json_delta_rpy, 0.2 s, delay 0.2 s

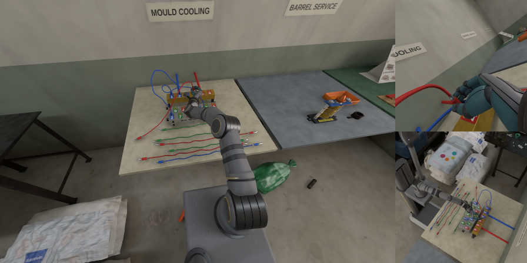R 779 58 166, 95 29 -7, 30 -95 8, 8, tips 10 27 104, 21 47 105, 6 48 105. Base. Head -9 52. Camera 13 146 674, 62 -9 -78, -15 -99 0

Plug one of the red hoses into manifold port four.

{"arm": {"position": {"x": 1.4, "y": -1.4, "z": -0.1}, "rotation": {"roll": 2.5, "pitch": 2.1, "yaw": 0.0}, "grip": 0.00}}
